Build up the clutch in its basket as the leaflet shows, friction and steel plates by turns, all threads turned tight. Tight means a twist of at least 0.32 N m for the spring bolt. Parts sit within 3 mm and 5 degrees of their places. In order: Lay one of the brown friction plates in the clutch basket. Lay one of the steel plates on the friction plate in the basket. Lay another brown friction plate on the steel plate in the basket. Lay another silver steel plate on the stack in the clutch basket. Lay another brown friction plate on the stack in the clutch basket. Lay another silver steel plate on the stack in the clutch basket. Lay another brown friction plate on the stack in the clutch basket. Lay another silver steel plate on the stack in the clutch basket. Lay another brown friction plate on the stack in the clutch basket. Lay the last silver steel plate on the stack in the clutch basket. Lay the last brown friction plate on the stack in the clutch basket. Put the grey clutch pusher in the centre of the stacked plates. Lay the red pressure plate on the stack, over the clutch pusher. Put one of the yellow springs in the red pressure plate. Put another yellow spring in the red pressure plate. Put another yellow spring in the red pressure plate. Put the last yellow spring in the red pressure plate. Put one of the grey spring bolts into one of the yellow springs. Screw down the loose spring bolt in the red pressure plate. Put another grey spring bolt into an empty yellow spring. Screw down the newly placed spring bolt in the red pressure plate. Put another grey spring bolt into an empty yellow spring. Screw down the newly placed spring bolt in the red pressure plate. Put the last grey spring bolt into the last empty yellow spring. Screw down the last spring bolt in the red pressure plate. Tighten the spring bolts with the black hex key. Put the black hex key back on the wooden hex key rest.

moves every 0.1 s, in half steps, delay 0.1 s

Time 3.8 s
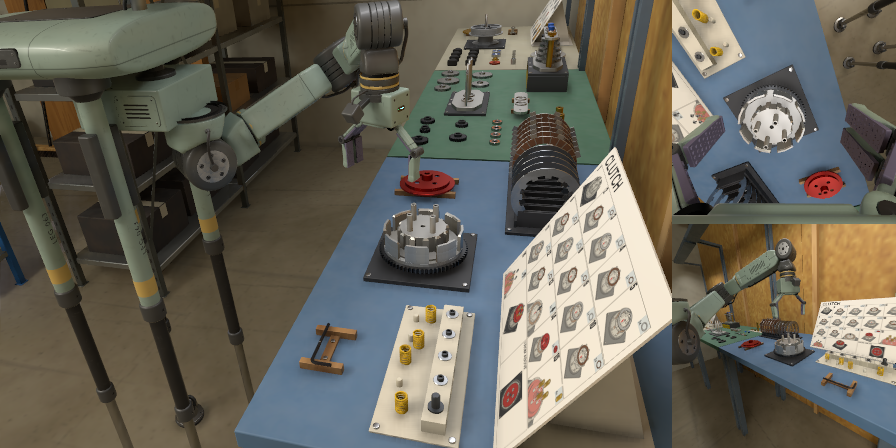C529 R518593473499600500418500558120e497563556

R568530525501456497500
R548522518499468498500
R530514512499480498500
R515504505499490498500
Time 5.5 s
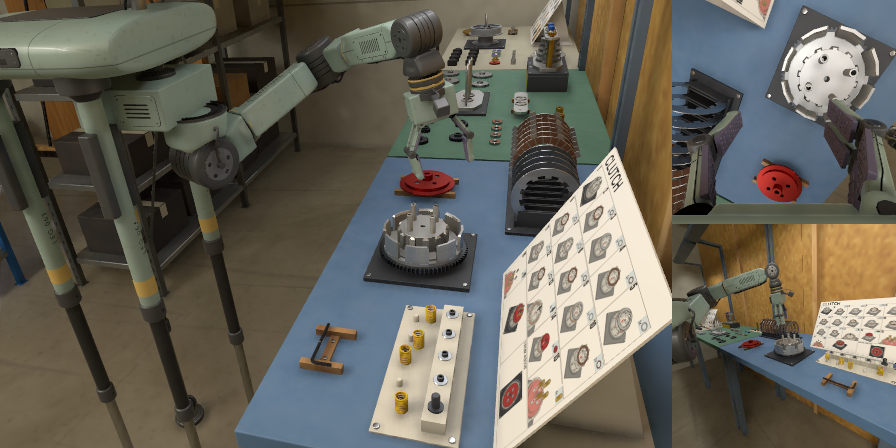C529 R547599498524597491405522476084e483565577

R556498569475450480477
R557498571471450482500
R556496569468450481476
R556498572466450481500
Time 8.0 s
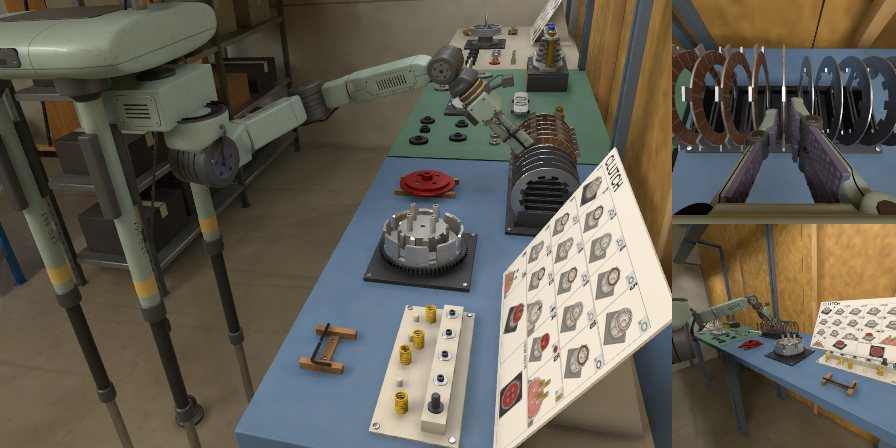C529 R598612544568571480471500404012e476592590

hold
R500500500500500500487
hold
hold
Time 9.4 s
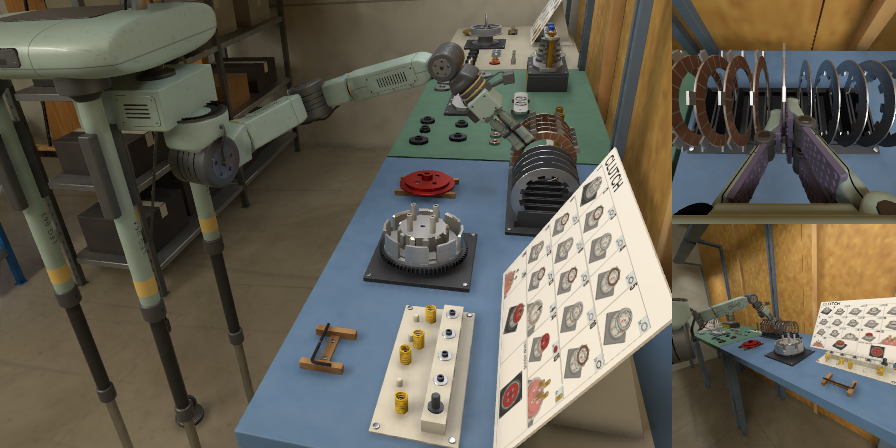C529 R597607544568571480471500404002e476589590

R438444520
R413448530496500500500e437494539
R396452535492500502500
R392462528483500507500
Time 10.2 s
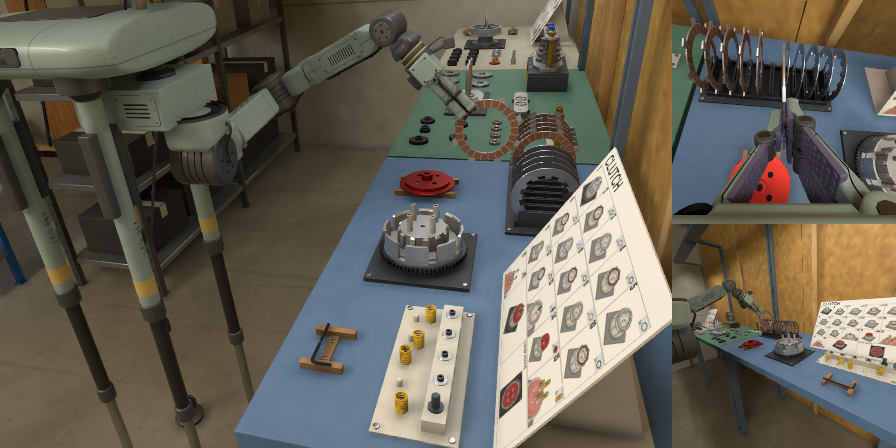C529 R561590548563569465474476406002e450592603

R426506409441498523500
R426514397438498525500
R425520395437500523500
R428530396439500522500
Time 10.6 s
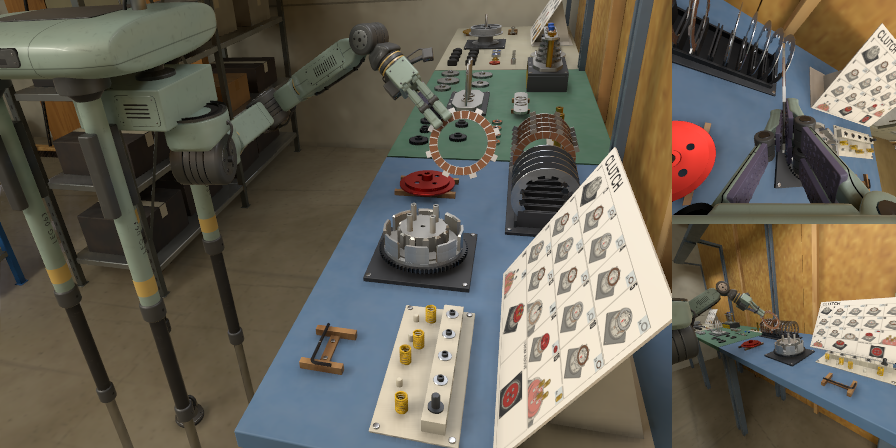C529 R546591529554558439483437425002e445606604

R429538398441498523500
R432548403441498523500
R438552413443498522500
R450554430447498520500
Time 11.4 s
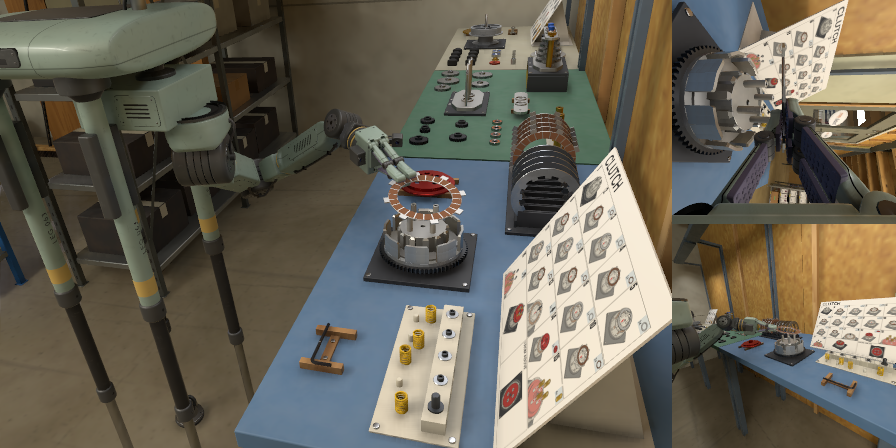C529 R525609499547516413505401485002e429648592

R498504497
R500500500500500500500
R500500500
R500502500
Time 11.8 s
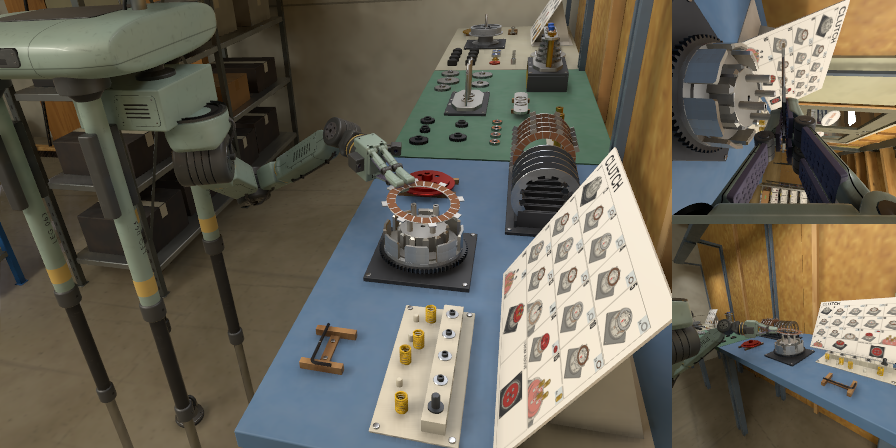C529 R524610499547514413506401487002e429648591

R500510500
R501522502
R501536502
R500548500
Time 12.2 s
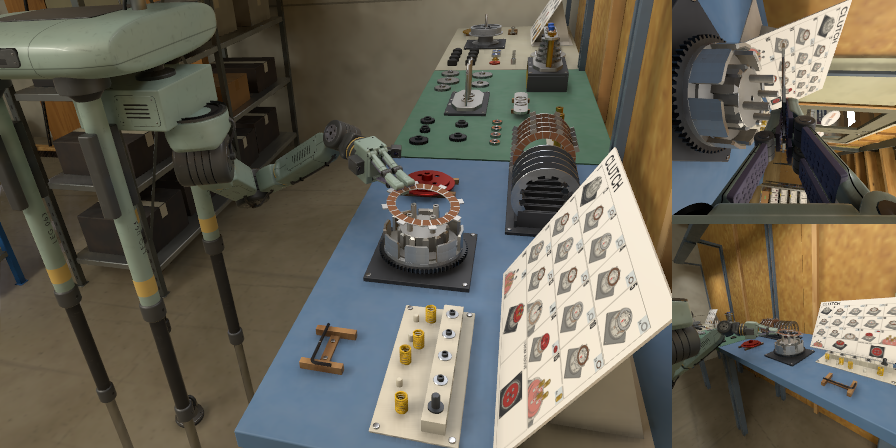C529 R524614499547514413506401488002e427651589

R500544500
R500534500
R500522500
R500514500
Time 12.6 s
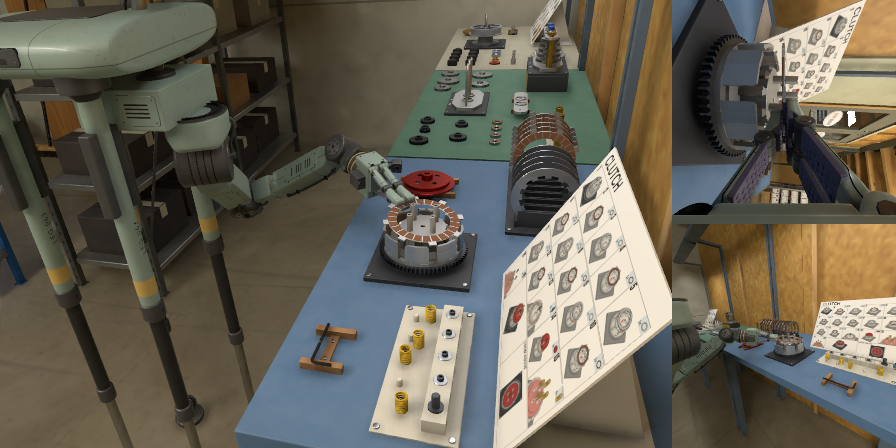C529 R524622499547514413506401488002e423656586

hold
hold
hold
R500498500500500500510
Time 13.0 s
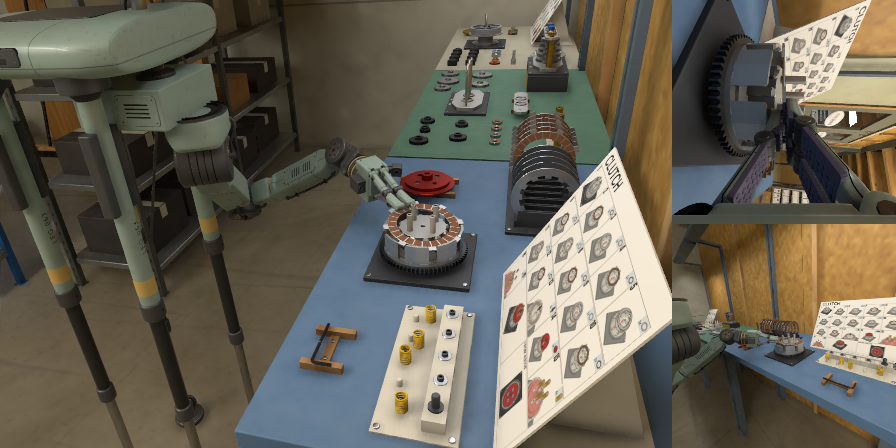C529 R524623499547514413506401487002e423656586

R500496500500500500503
hold
R498496501
R494496510
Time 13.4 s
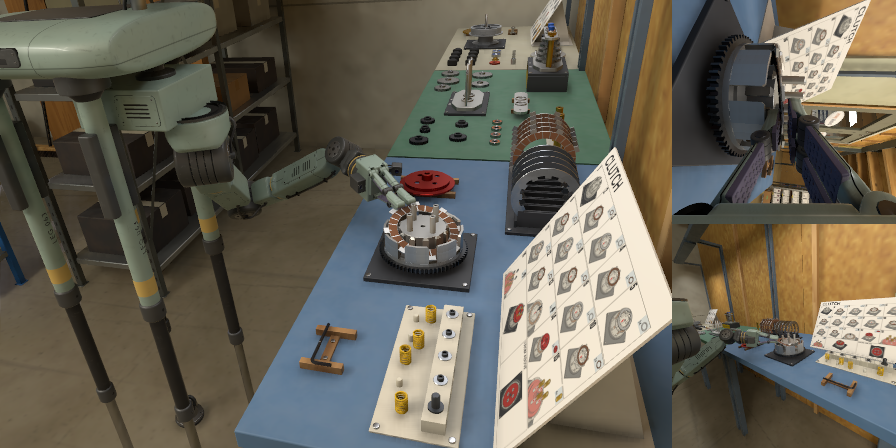C529 R524622499547514413506401487008e423655586

R489496518
R488496523
R489496520
R494498513
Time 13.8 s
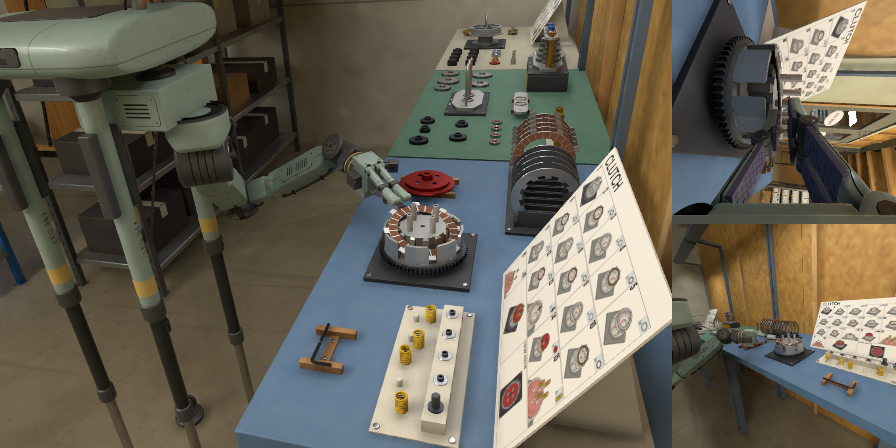C529 R522622503547514413506401487008e419656586

hold
hold
R500492500
R500484500
R502480496
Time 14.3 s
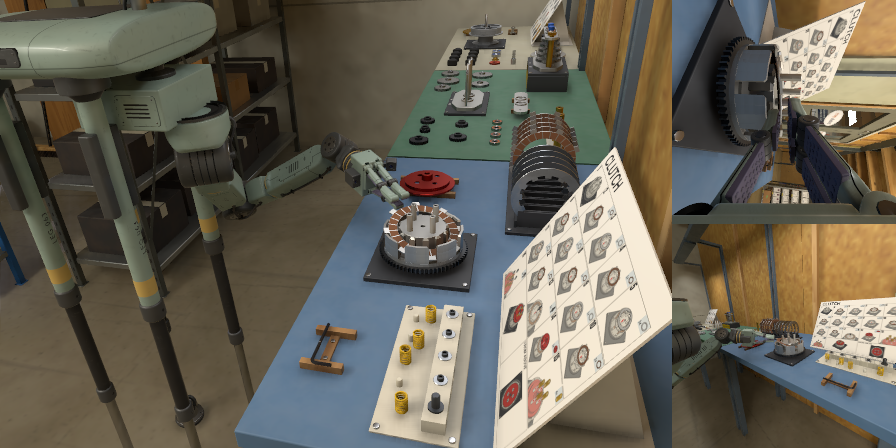C529 R522620503547514413506401487008e420655587

R506482490
R511490482
R512502477
R509516483
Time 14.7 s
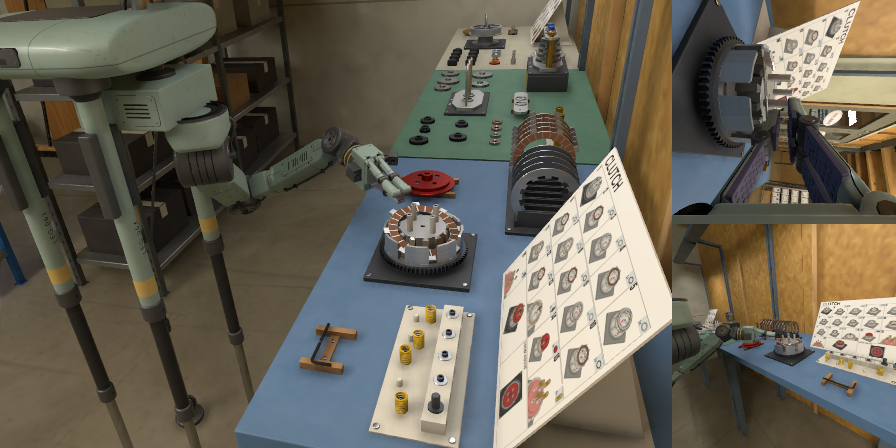C529 R523618501546514413506401487008e424653588

R503522494
R500520500
R500516500
R500510500
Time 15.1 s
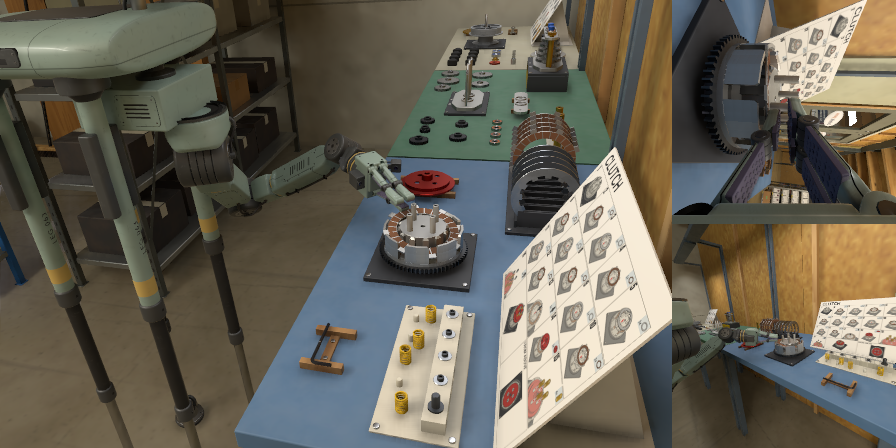C529 R524622499547514413506401488008e423655586

R500504500
hold
hold
R499490503e503502501
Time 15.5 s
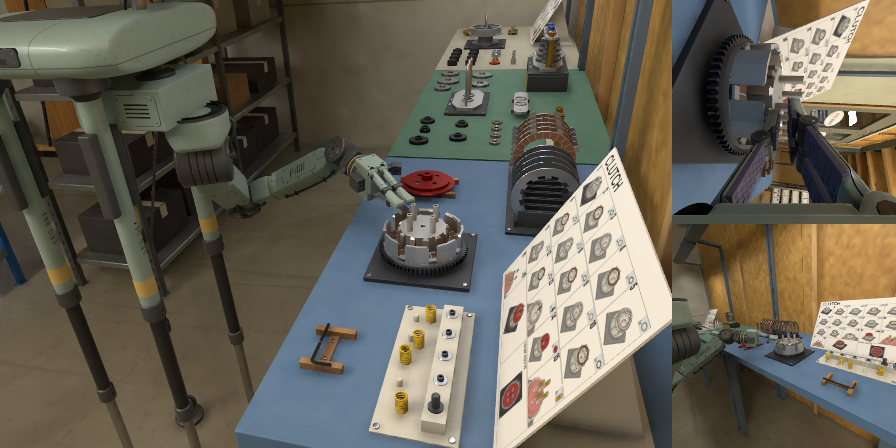C529 R524622499547514413506401487008e423655586

R497480506
R502468511503498498500
R508460514509498495500
R524460514521496488500
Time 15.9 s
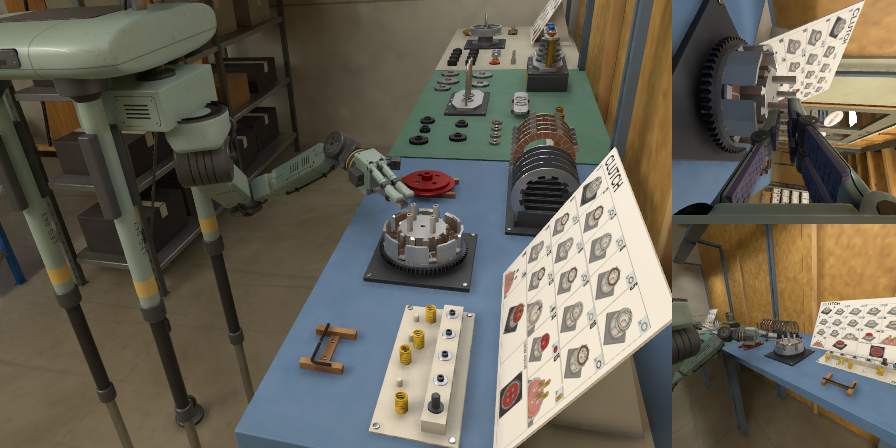C529 R524617501547515413506401486008e425651590

R542468513530494485500
R562478510541492479500
R572488509548490475505
R577492506552492474500
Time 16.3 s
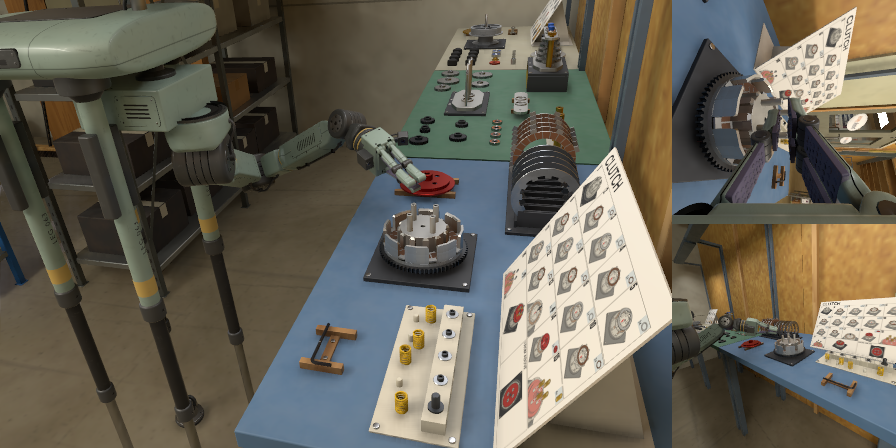C529 R534611503554530421495408461008e438633599

R580492507553494476500
R580492507554496478500
R578494508555498479500
R578494508556500481500
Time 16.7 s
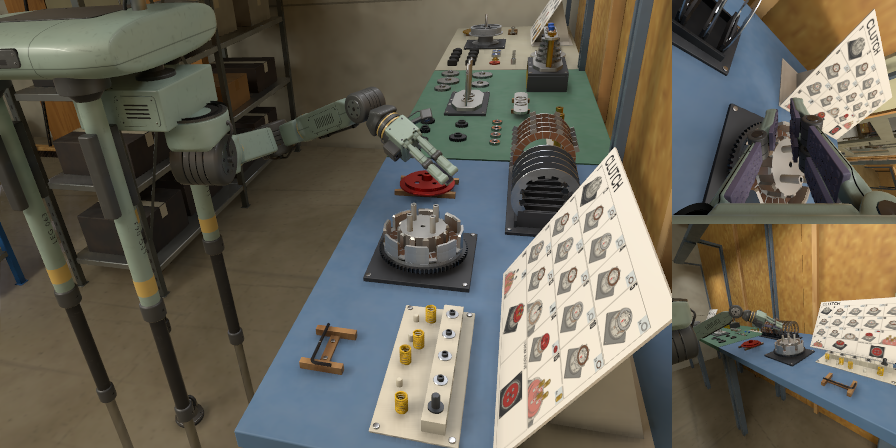C529 R551610505562548438483432429013e455611601

R579494509558500485500
R579494509560502488500
R575494510557504490500
R568494509552506493500
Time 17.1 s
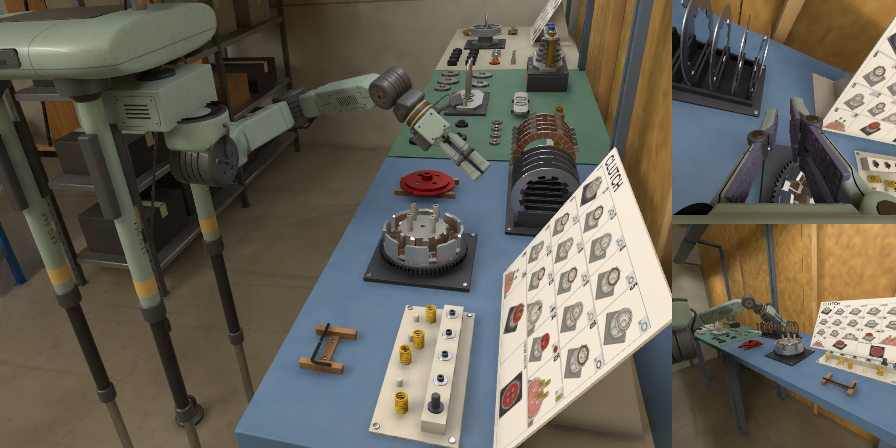C529 R568608506567563461475469408013e470590594

R558496508545506494500
R543498507533504497500
R526502505522500499500
R512502505
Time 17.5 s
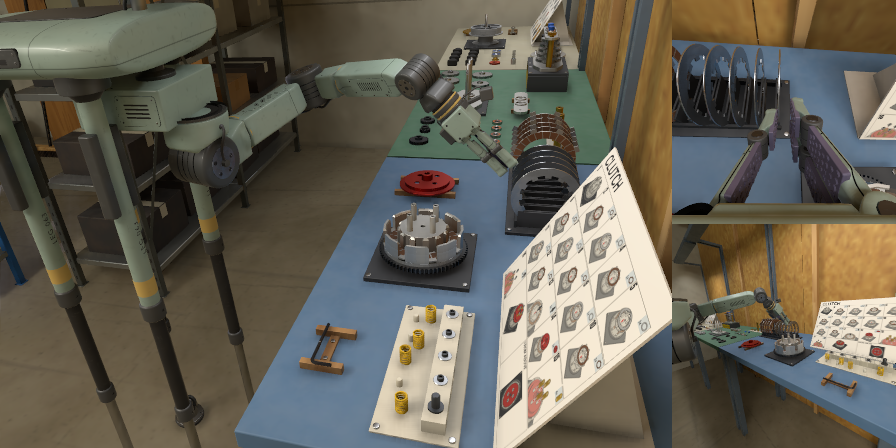C529 R579606507567570477471497404013e478580587

R504502502
R501500502500500500500
hold
R500502500
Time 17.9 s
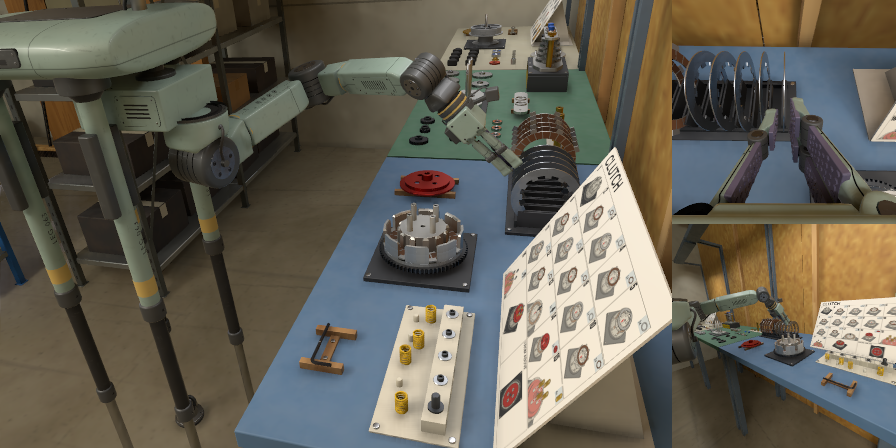C529 R580607508568571480471500404013e479579586

R506508499
R512514497
R522524494
R529532490
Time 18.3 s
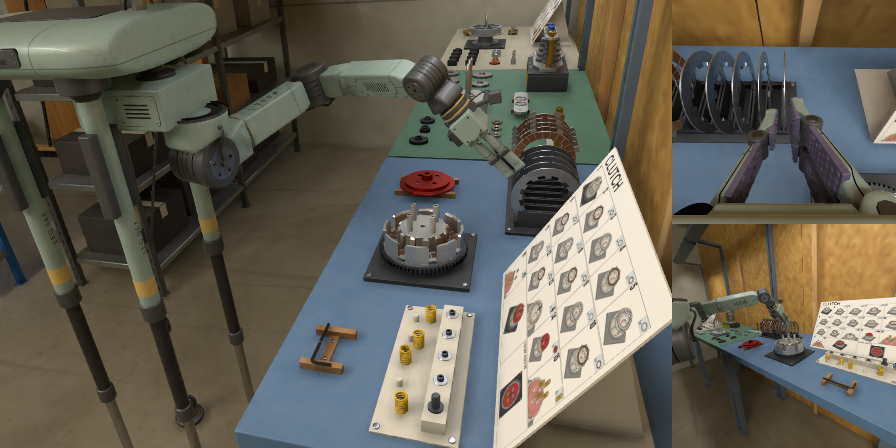C529 R582609507568571480472500404013e481581585

R524528490
R518518494
R508508498
hold
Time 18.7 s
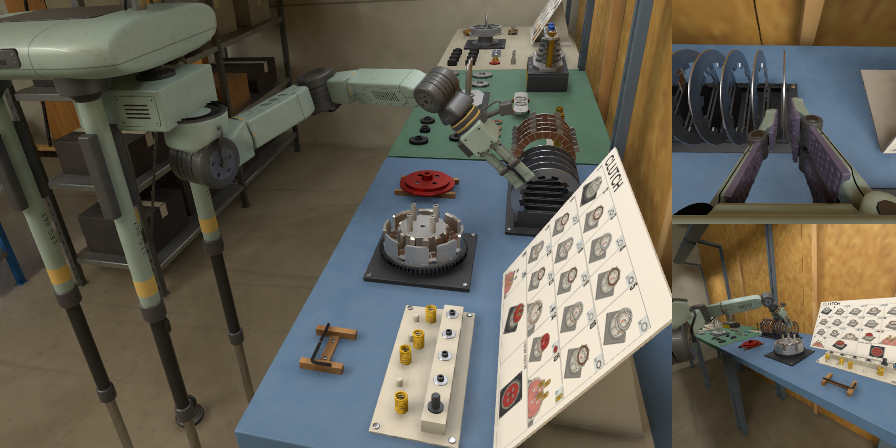C529 R586614505567571480471500404013e483583583

hold
R500500500500500500487
hold
hold
hold
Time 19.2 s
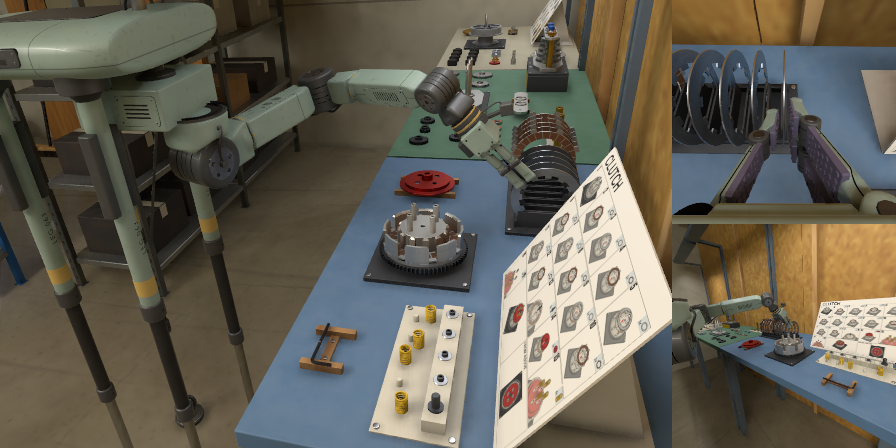C529 R587614506568571480471500404004e483583583

hold
hold
hold
hold
R500492500
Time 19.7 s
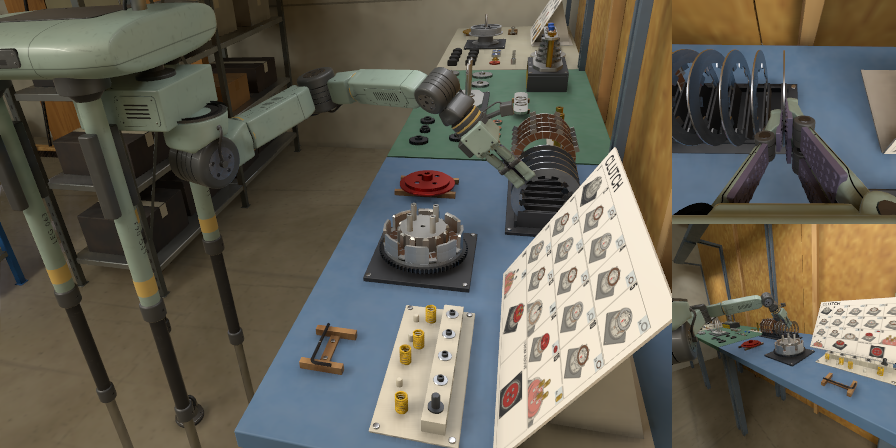C529 R587614506567571480471500404002e483583583

R498480501
R494464501
R484452505
R463442512
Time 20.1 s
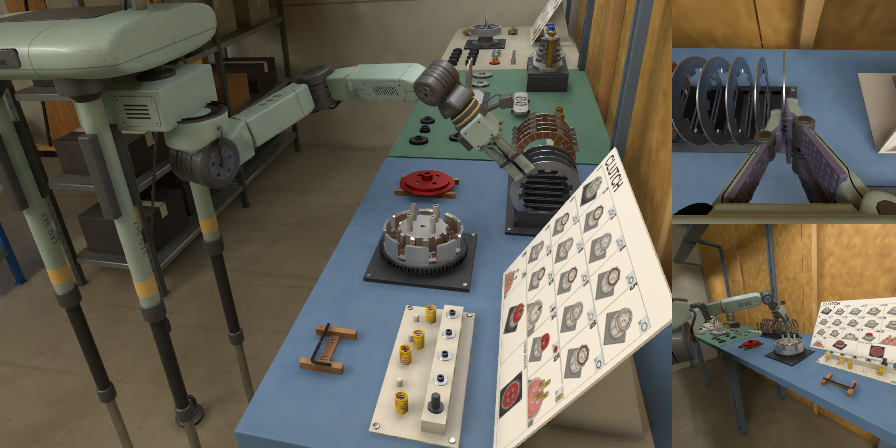C529 R585607506567571480471500404002e482580583

R442440520
R418442527497502499500
R403450531494500501500
R396456533487500505500
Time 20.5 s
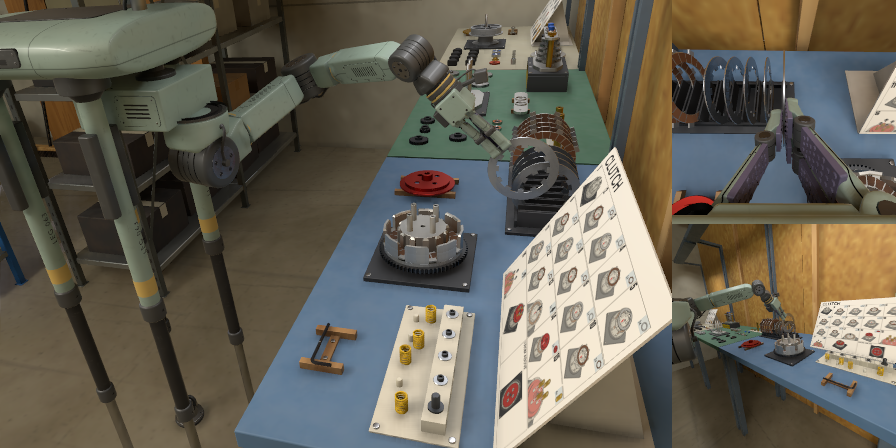C529 R569595511568570478471498404002e470575591

R402464530478500510500
R411474517464498514500
R423486503455498517500
R436496486446498522500
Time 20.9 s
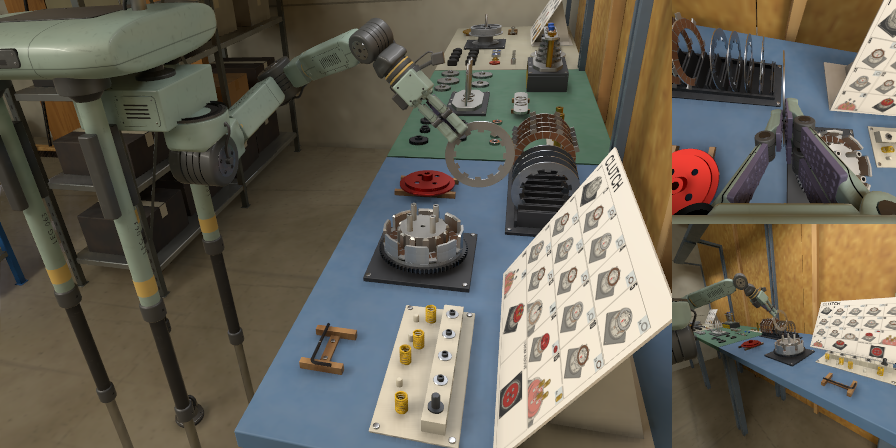C529 R550590515562569463474473407002e456582600

R448504475441498523500
R451512468439498522500
R449518467440498521500
R448528466441498523500
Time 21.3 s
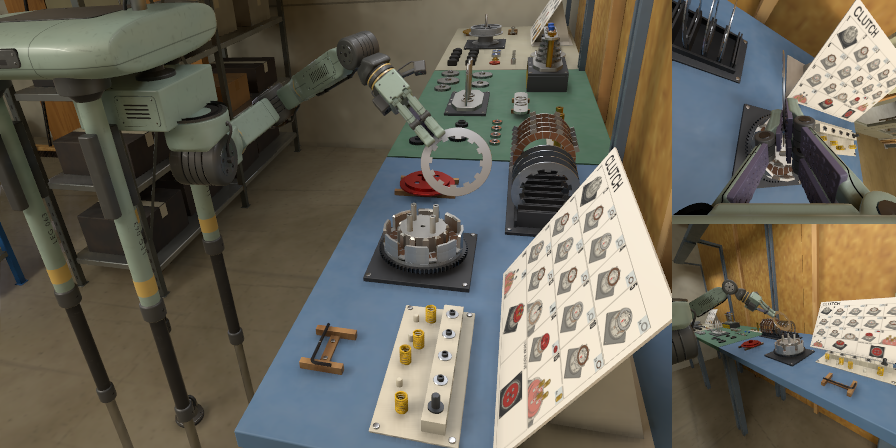C529 R539592509553556437483434427002e450601603

R448538466440496524500
R452548465440498524500
R456554468441498523500
R463556473447498520500
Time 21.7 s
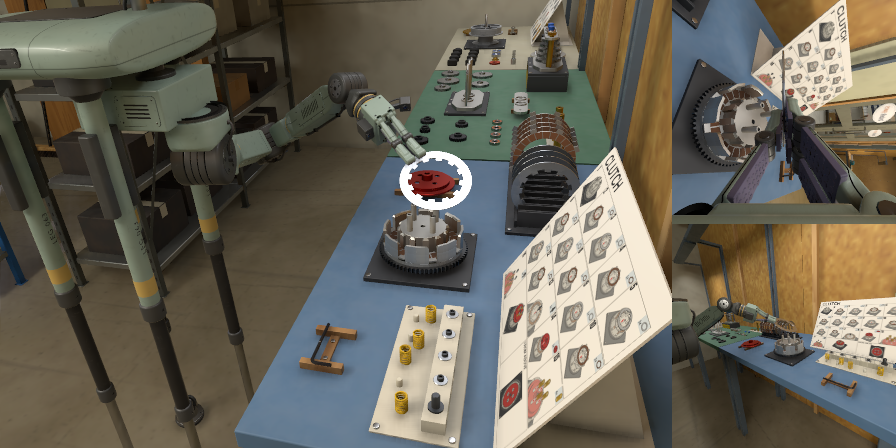C529 R528603501547529417499406467002e440630600

R470552480456498516500
R482538489468500512500
R493524495482500508500
R499512498491500505500
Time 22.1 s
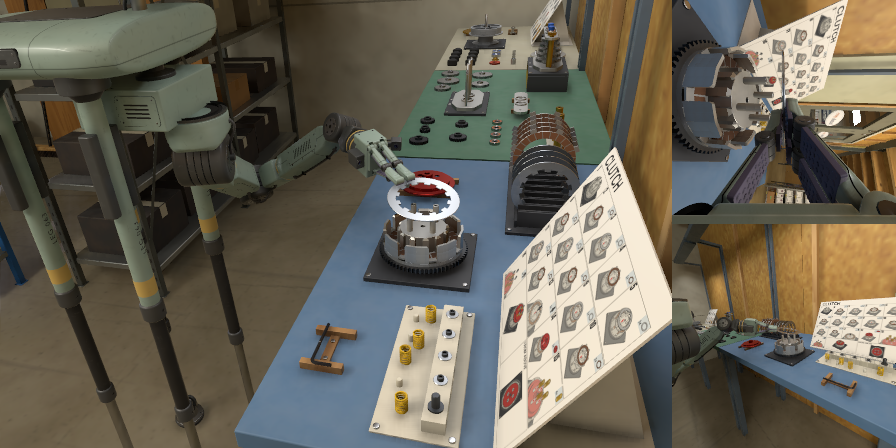C529 R524610499546514413507401487002e430649591

R499504498
hold
R500500500
R500502500
R500510500
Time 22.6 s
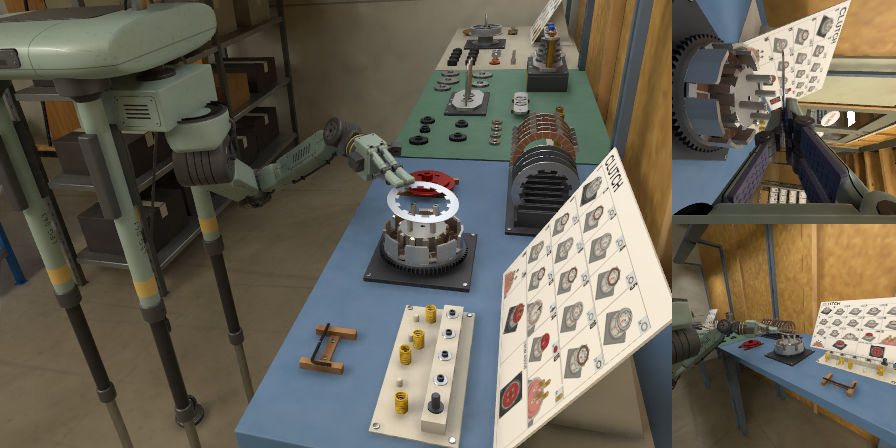C529 R524611499546514413507401487002e429650590

R500522500
R500536500499498498500
R500546500
R500544500
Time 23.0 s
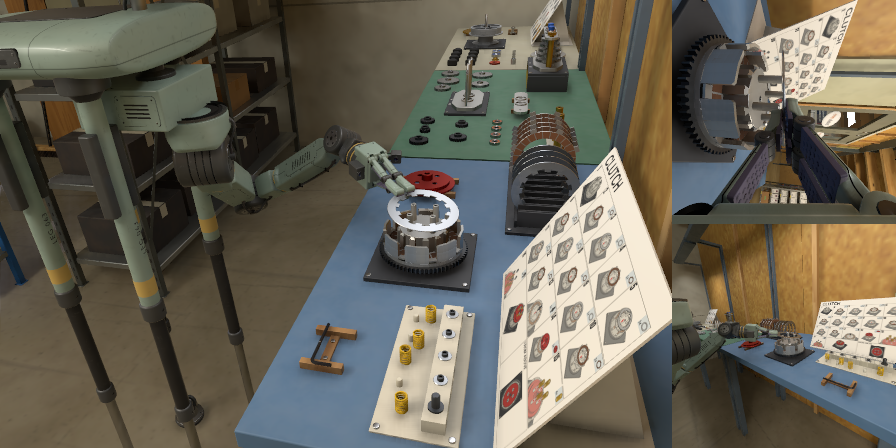C529 R524617498547513413506401488002e425655586

R500536500
R500522500
R500512500
hold
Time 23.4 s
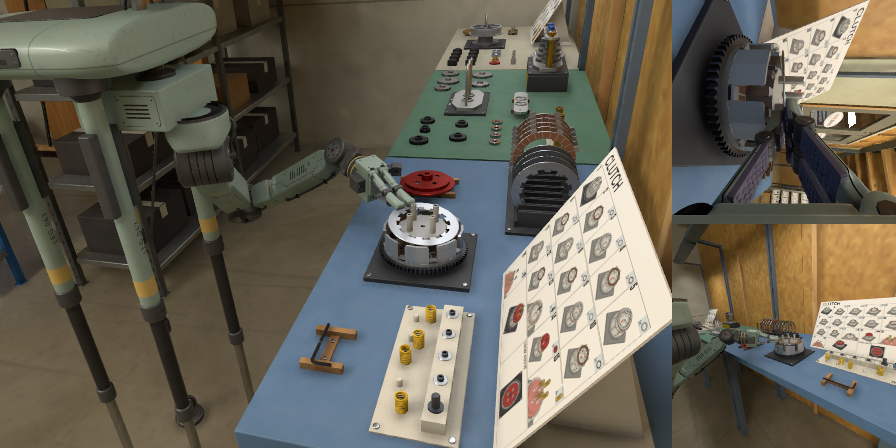C529 R524623498547514413506401488002e423658584

hold
R500500500
hold
R500500500500500500510
R500498500
R500498500500500500505
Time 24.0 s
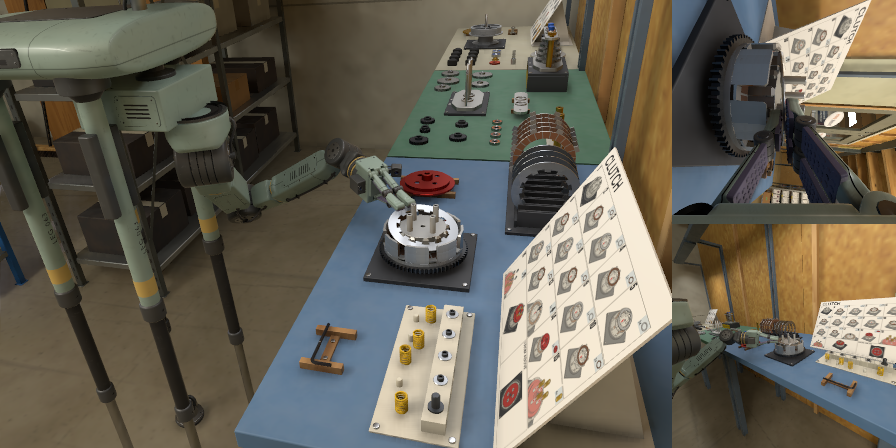C529 R524623499547514413506401488009e423658584

R500500500
R500500500
R496494509
R489494518
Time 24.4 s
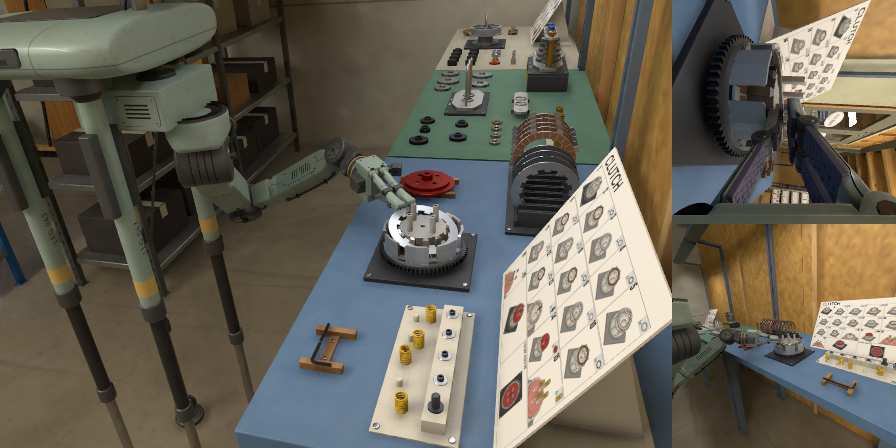C529 R524622499547514413506401488007e423657584

R488496523
R489496520
R494498513
hold
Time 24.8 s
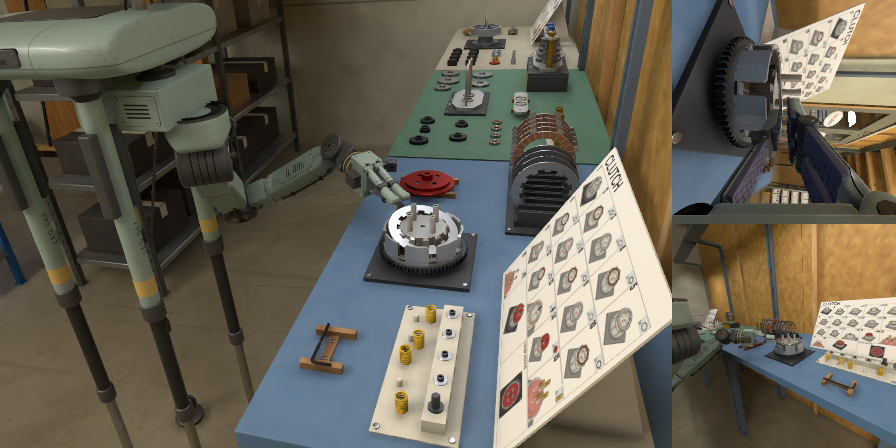C529 R522622503547514413506401488007e419657584

R500500500
hold
R500498500
R499490503
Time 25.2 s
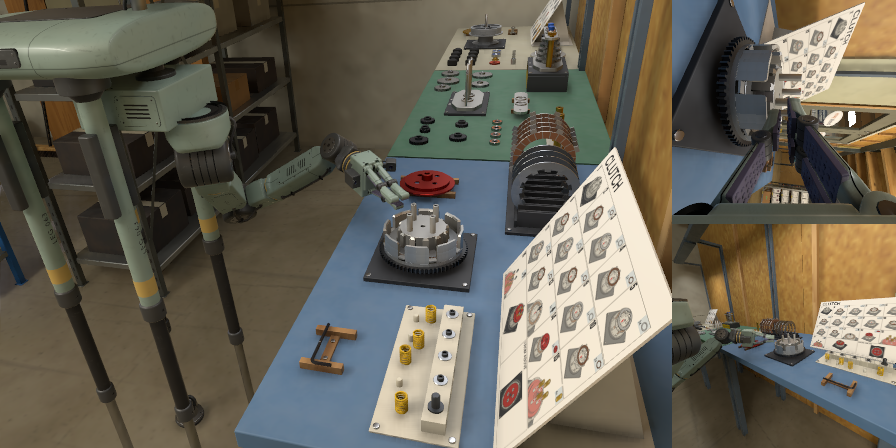C529 R522622503547514413506401488007e419657584

R498482508
R502470515503498498500
R512460525510498494500
R536460537522496490500
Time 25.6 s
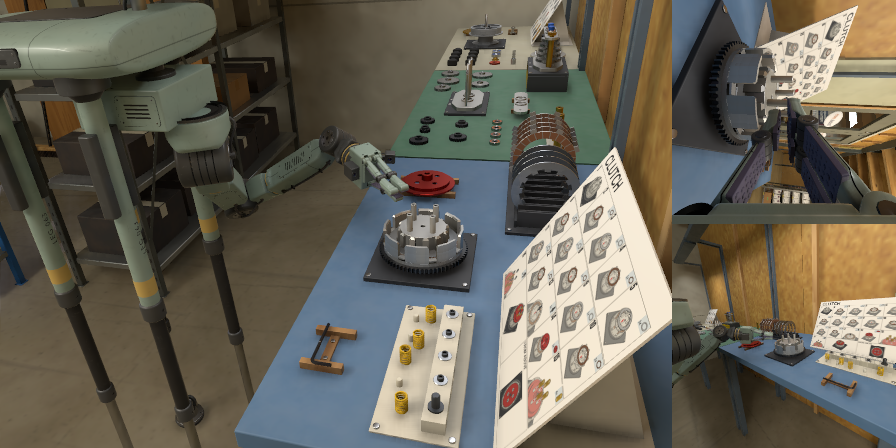C529 R523616507548516414505401484007e421652589

R558466547530494485500
R578478554539492480500
R594486561548490475503
R602490563552492474500
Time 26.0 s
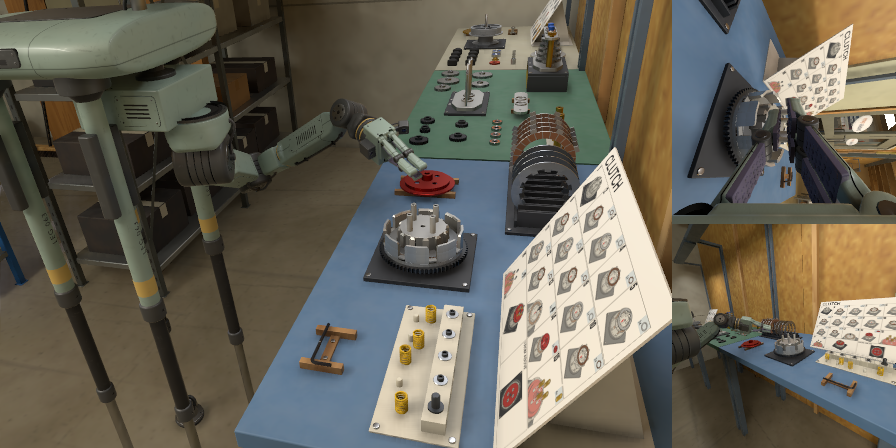C529 R538610518555533423493410457008e433635598

R602492563553494476500
R600492564554496478500
R600492564555498479500
R601492566559500482500
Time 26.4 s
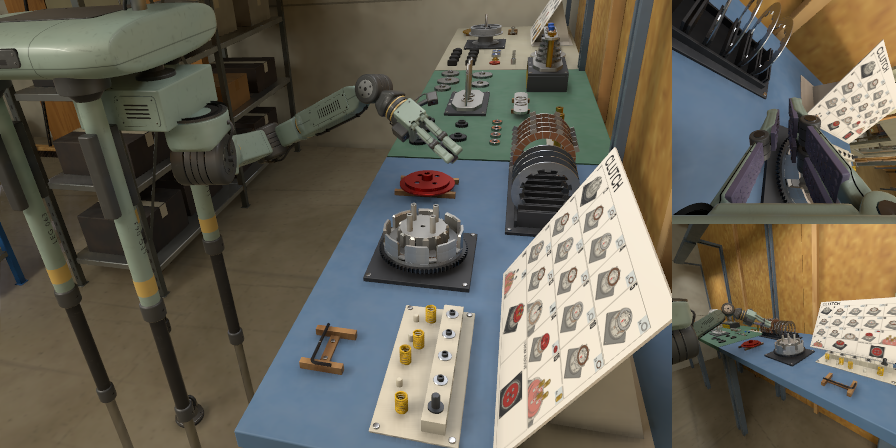C529 R559608531563550441481436426010e447617602

R600494564558500485500
R601494566557502487503
R601494566558504489500
R590494559553504492500
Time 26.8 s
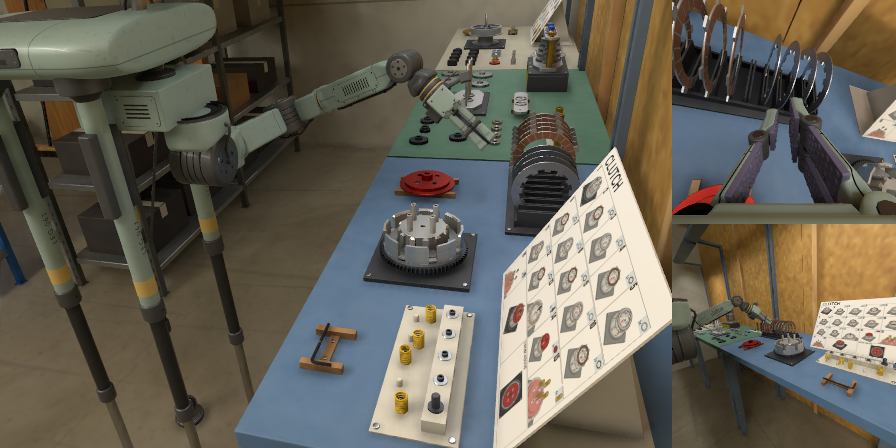C529 R581606545567565463474473407013e462600599

R576494551547504493500
R555498539535502496500
R534500527522500499500
R518502515512500500500
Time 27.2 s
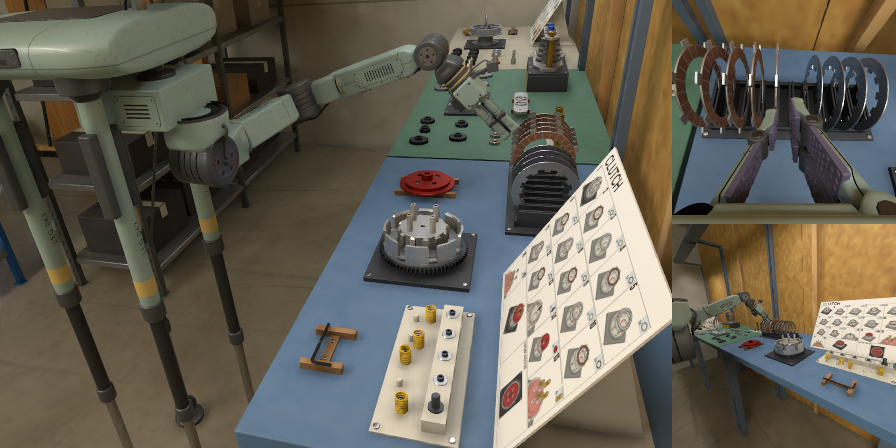C529 R593605553568570478471498404013e470590594

hold
hold
hold
hold
R506508499
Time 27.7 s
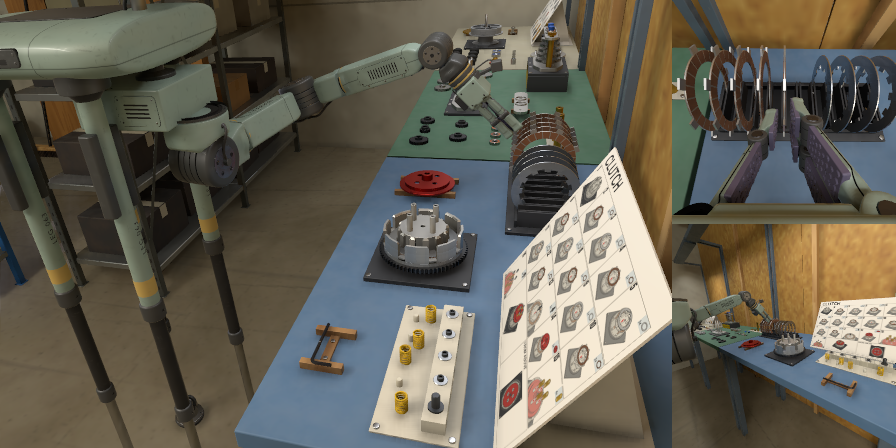C529 R594605554567571480471500404013e471590594

R513516495
R523526491
R529530490
R526528494
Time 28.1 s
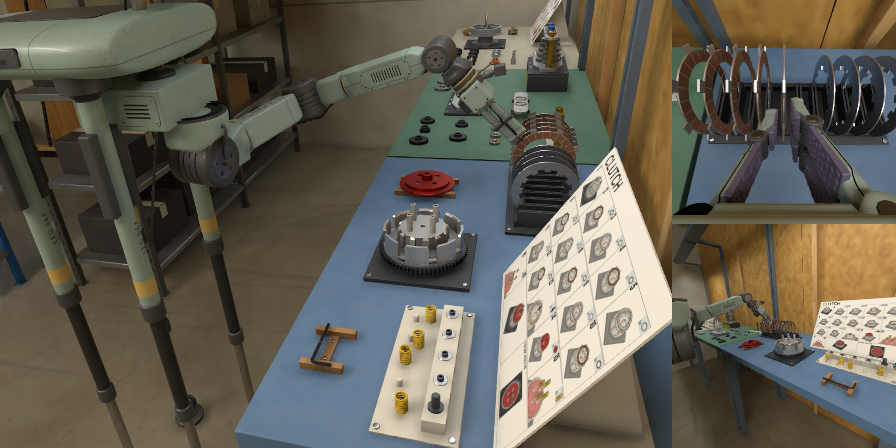C529 R597609552567571479471500404013e474592592

R518520494
R508508498
hold
hold
